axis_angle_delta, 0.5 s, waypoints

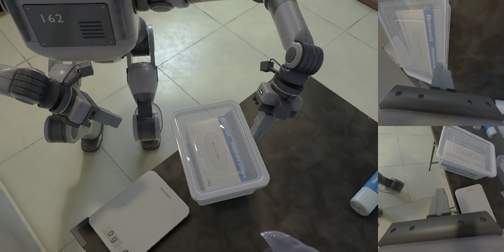R 452 138 137, -8 68 -73, 79 48 37, 0. L 484 481 120, 28 -36 -89, 0 93 -37, 0. Camera 942 291 829, -56 3 -83, 4 100 1

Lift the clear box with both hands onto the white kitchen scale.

right position: 2.7 4.1 -0.6; rotation: 0.55 0.33 -0.76 21.9
left position: -1.3 3.4 -4.5; rotation: -0.86 0.05 -0.50 19.6; gripper: 0.5
